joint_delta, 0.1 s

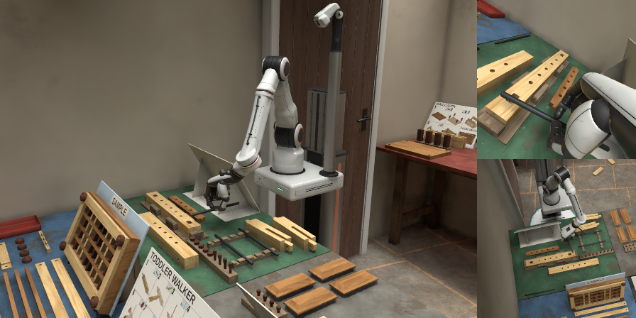R joints -29 21 128 -71 61 140, 503 63 847, 18 -1 -98, 14 -99 4, 0, tips 24 53 155, 26 79 158, 9 64 90, -15 60 80, -31 60 73. Torso joints 523. Base. Camera 1351 1583 1595, -52 -81 -29, -84 54 0

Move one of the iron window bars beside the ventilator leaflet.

R440500525533499531500t502508496i502491495m500500500r500500500l501500500 B500500500
